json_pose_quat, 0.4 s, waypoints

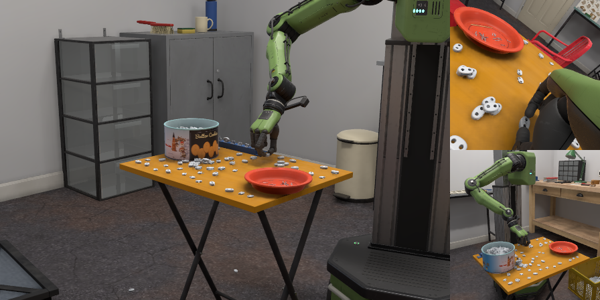R 313 -402 17, 9 2 -100, 97 -23 8, 8, tips 18 30 107, 18 62 108, 7 44 64, -10 42 57. Base. Camera 1881 103 444, -90 -36 -24, -38 93 1
{"arm": {"position": [0.313, -0.402, 0.017], "rotation": [0.019, 0.783, 0.621, 0.040], "gripper": 0.008, "thumb": [0.018, 0.030, 0.107], "index": [0.018, 0.062, 0.108], "middle": [0.007, 0.044, 0.064], "ring": [-0.010, 0.042, 0.057]}, "base": [0.000, 0.000, 0.000]}

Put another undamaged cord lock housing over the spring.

{"arm": {"position": [0.313, -0.402, 0.037], "gripper": 0.005, "thumb": [0.017, 0.031, 0.106], "index": [0.019, 0.058, 0.106], "ring": [-0.010, 0.042, 0.058]}}
